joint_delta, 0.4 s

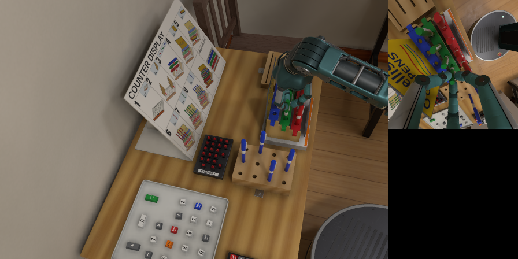R joints -5 9 93 -28 -74 -134, 478 -19 157, -2 0 -100, -76 65 2, 10, tips 0 -13 152, 11 6 152, -12 7 152. Torso joints 829. Base. Camera 261 578 936, 40 -41 -82, -81 -58 -11

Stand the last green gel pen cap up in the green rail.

R500501511501490494505t500497500i502501500m498502500
